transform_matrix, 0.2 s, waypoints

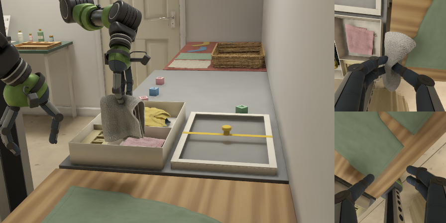R 440 -573 232, 0 0 -100, -69 -73 0, 65, tips 0 -41 145, 12 40 147, -12 40 147. L 538 -264 240, 0 0 -100, 3 -100 0, 5, tips 0 10 142, 12 -12 145, -12 -11 145. Base. Camera 908 -1271 560, -22 92 -32, 97 22 -3
right matrix: 0.728 -0.685 0.001 0.440 -0.685 -0.728 -0.002 -0.573 0.002 0.001 -1.000 0.232; gripper: 0.065; thumb: 0.000 -0.041 0.145; index: 0.012 0.040 0.147; middle: -0.012 0.040 0.147
left matrix: 1.000 0.031 0.001 0.538 0.031 -1.000 -0.002 -0.264 0.001 0.002 -1.000 0.240; gripper: 0.005; thumb: 0.000 0.010 0.142; index: 0.012 -0.012 0.145; middle: -0.012 -0.011 0.145
base: 0.000 0.000 0.000

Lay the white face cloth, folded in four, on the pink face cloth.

right matrix: 0.728 -0.685 0.001 0.441 -0.685 -0.728 -0.002 -0.573 0.002 0.001 -1.000 0.200; thumb: 0.000 -0.042 0.145; index: 0.012 0.041 0.147; middle: -0.012 0.041 0.147
left matrix: 1.000 0.031 0.001 0.538 0.031 -1.000 -0.003 -0.264 0.001 0.003 -1.000 0.207; gripper: 0.000; thumb: 0.000 -0.007 0.133; index: 0.012 0.003 0.138; middle: -0.012 0.005 0.138
